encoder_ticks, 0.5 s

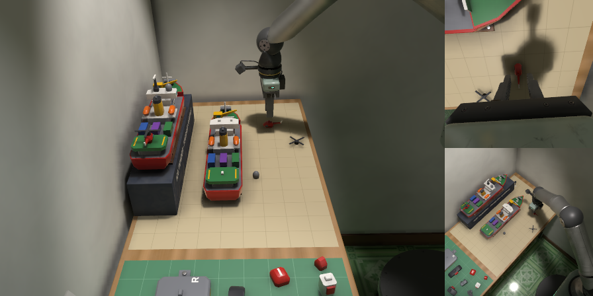R joints 17 49 -10 86 8 45 -31, 582 -244 60, 0 -3 -100, 3 -100 3, 32. Torso joints 514. Camera 660 850 649, 6 -83 -55, -100 -3 -6
2245,2602,1938,3030,2139,2560,1693,32,514

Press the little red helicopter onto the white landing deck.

2255,2615,1944,3022,2157,2562,1705,32,514
